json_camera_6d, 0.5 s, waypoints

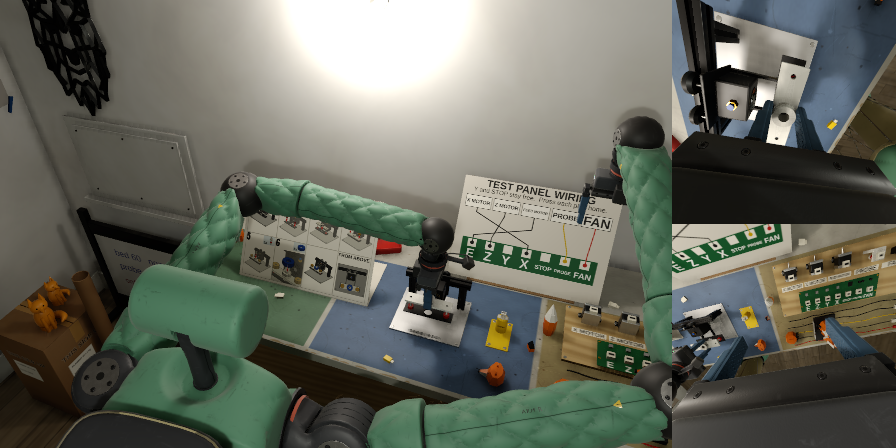R 610 -3 1153, 5 80 60, 92 20 -34, 110. L 242 195 1342, 5 80 59, -39 56 -73, 31. Base. Camera 1078, -5 -80 -60
{"right": {"position": [0.610, -0.003, 1.153], "rotation": [0.387, -0.564, 0.730, 0.921, 0.196, -0.336], "gripper": 0.110}, "left": {"position": [0.242, 0.195, 1.342], "rotation": [0.921, 0.196, -0.336, -0.387, 0.561, -0.732], "gripper": 0.031}, "base": [0.000, 0.000, 0.000]}

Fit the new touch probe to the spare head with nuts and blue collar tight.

{"right": {"position": [0.610, -0.003, 1.153], "rotation": [0.386, -0.564, 0.730, 0.921, 0.196, -0.336], "gripper": 0.110}, "left": {"position": [0.243, 0.204, 1.348], "rotation": [0.921, 0.196, -0.336, -0.386, 0.562, -0.732], "gripper": 0.021}, "base": [0.000, 0.000, 0.000]}
